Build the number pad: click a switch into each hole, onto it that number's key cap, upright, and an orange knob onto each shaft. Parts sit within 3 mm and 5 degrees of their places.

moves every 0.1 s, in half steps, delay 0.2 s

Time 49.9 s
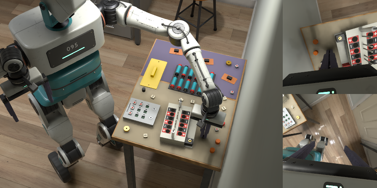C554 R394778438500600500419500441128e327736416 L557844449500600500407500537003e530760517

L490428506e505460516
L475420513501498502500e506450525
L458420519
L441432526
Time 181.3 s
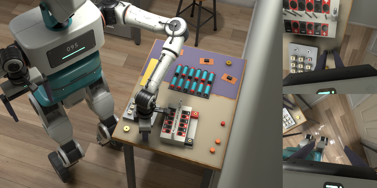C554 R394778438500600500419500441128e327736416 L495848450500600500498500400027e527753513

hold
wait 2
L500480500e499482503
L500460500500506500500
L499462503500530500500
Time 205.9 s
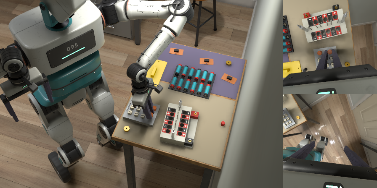C554 R394778438500600500419500441128e327736416 L500838470520598493466500406019e531741527

hold
hold
L500510500
L500522500
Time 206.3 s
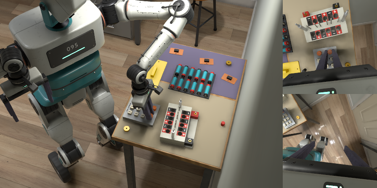C554 R394778438500600500419500441128e327736416 L501839470520598493466500406019e531742527

L500526500
L500530500501500502500
hold
L500526500
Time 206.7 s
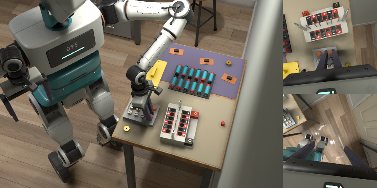C554 R394778438500600500419500441128e327736416 L501840470521598493466500406019e531743526

hold
hold
L500514500e498498497
L500508500e501498502
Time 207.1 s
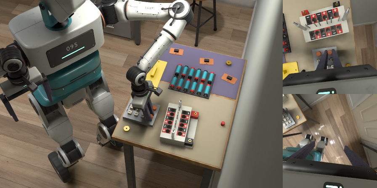C554 R394778438500600500419500441128e327736416 L501841470521598493467500406019e531743526

L500502500e502500503
L500498500
hold
hold
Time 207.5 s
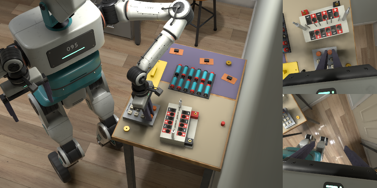C554 R394778438500600500419500441128e327736416 L501841470519598493466500406019e531743526

L500498500500500500510
L500498500500500500504
hold
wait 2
L500500500
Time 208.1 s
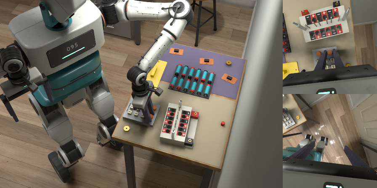C554 R394778438500600500419500441128e327736416 L501841470520598493467500406023e531742526

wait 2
L500480500
L502456503501500502500
L508440516501500506500
L515432533503500510540
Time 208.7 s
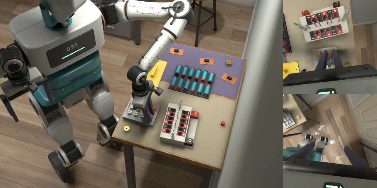C554 R394778438500600500419500441128e327736416 L501838470519598493466500406023e531740528

L523426549505500511540e511478587
L530426561506500513540e507484601
L532430569507500515540
L535438573507500515540
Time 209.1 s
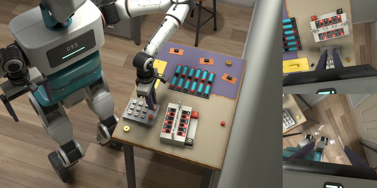C554 R394778438500600500419500441128e327736416 L505822478512599495466500406023e533736547

L533456566505500511540
L529476555505500509537
L517492536
L509504518504498502500
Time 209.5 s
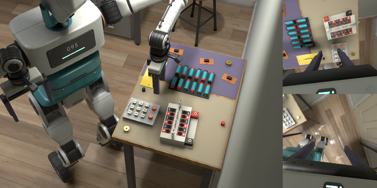C554 R394778438500600500419500441128e327736416 L512811493502600498466499406088e533741567

L505506509
hold
hold
hold
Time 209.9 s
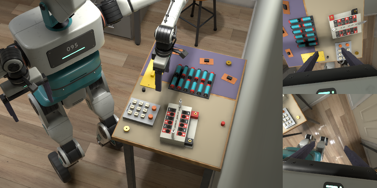C554 R394778438500600500419500441128e327736416 L514811497500600500467500406100e533742570

hold
hold
hold
hold
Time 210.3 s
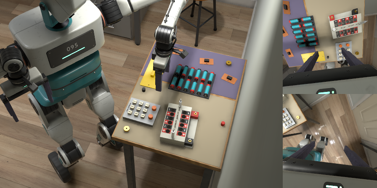C554 R394778438500600500419500441128e327736416 L514811497500600500467500406100e533742570

hold
hold
hold
